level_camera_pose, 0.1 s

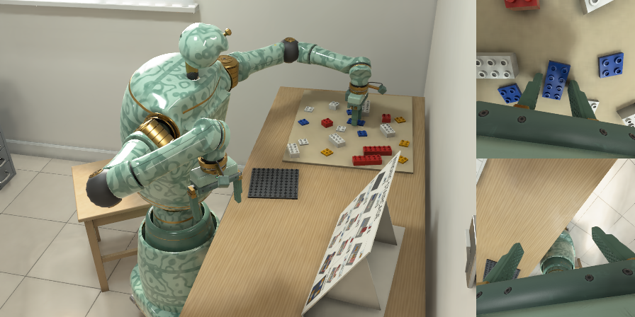R -97 910 1151, 1 100 0, -85 1 -53, 110. L 393 1118 1908, 0 100 1, -44 1 -90, 42. Base. Camera 1144, -3 56 83, 100 5 0
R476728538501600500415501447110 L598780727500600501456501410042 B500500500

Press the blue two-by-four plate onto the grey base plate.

L598780727500600501456501410020
